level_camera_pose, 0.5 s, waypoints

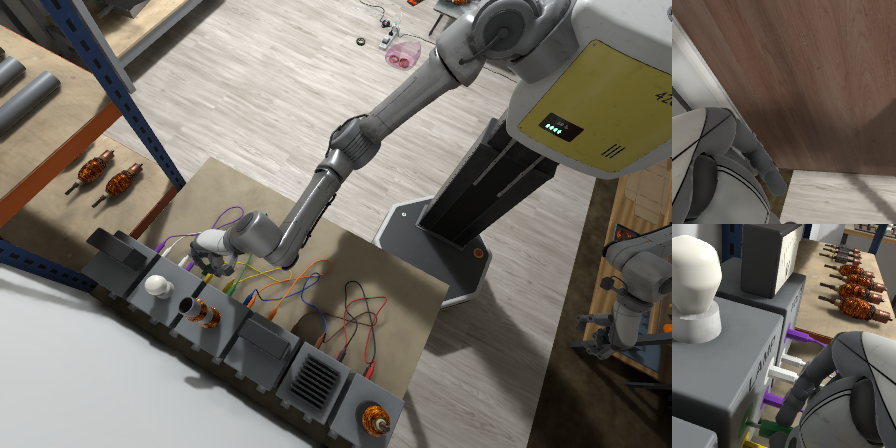R -254 845 229, -20 91 -35, -86 0 50, 0, tips 18 40 122, 20 61 123, 7 49 68, -11 46 60. L 711 872 78, -21 98 -2, -11 0 99, 13, tips 16 -30 122, 18 -71 124, 7 -47 80, -11 -43 71. Base. Camera 1720, 7 92 39, 100 -8 0
R437711307480591465414500550000t500500500i500500500m500500500r500500500 L678718270479598498489500599013t500500500i500500500m500500500r500500500 B500500500

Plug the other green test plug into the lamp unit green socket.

R436711306480591464414500550000t502521490i503480488m500499501 L678718269479598498489500599013
